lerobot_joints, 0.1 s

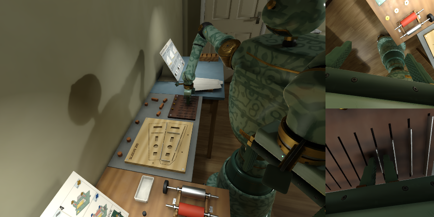R joints 60 110 -118 118 72 -35 68, 117 -522 25, 0 0 -100, -64 -77 0, 17. L joints 140 50 -113 97 160 -122 85, 450 291 443, 0 0 -100, 0 -100 0, 110. Torso joints 355. Base. Camera 678 357 762, -30 -74 -60, -90 43 -8
{"right_j1.pos": 59.9, "right_j2.pos": 110.2, "right_j3.pos": -118.3, "right_j4.pos": 117.9, "right_j5.pos": 72.2, "right_j6.pos": -34.8, "right_j7.pos": 68.4, "right_grip.pos": 15, "left_j1.pos": 139.5, "left_j2.pos": 50.3, "left_j3.pos": -112.9, "left_j4.pos": 96.7, "left_j5.pos": 160.0, "left_j6.pos": -122.5, "left_j7.pos": 85.4, "left_grip.pos": 100, "t1.pos": 354.5, "forward.pos": 0.0, "left.pos": 0.0, "turn_left.pos": 0.0}

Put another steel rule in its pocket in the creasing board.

{"right_j1.pos": 59.9, "right_j2.pos": 110.2, "right_j3.pos": -118.5, "right_j4.pos": 117.9, "right_j5.pos": 71.9, "right_j6.pos": -34.7, "right_j7.pos": 68.6, "right_grip.pos": 0, "left_j1.pos": 139.5, "left_j2.pos": 50.3, "left_j3.pos": -112.9, "left_j4.pos": 96.7, "left_j5.pos": 160.0, "left_j6.pos": -122.5, "left_j7.pos": 85.4, "left_grip.pos": 100, "t1.pos": 354.5, "forward.pos": 0.0, "left.pos": 0.3, "turn_left.pos": 0.0}
